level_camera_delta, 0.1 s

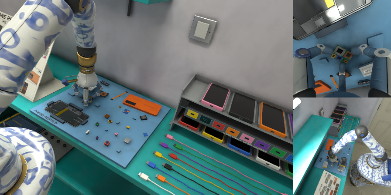R -178 557 714, 0 100 0, -15 0 99, 49, tips 0 -32 134, 28 16 133, -28 16 134. Base. Camera 1375, 10 57 82, 99 -17 0

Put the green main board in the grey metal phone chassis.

R500500500500500500491t500505498i495497499m504498498 B500500500
